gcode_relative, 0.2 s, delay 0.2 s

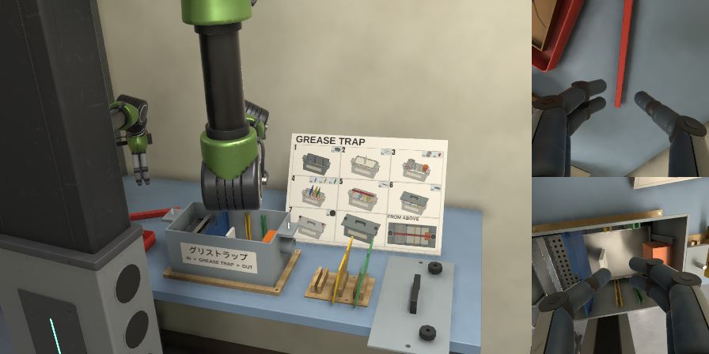R 407 -50 183, 10 -10 -99, 6 -99 10, 21, tips 0 -20 145, 12 18 146, -12 18 146. L 541 351 134, -7 -5 -100, 81 57 -9, 32, tips 0 25 146, 12 -24 146, -12 -24 147. Base. Camera -701 -666 831, 82 40 -42, 41 -91 -6

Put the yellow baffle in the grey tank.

T1 G91 G1 X0.5 Y-55.0 Z-2.2 A2.2 B-0.3 C-0.3 S21.9
T1 M100 (middle) 0.0 1.0 0.5
T2 G91 G1 X0.0 Y0.0 Z0.0 A0.0 B0.0 C0.0 S32.5
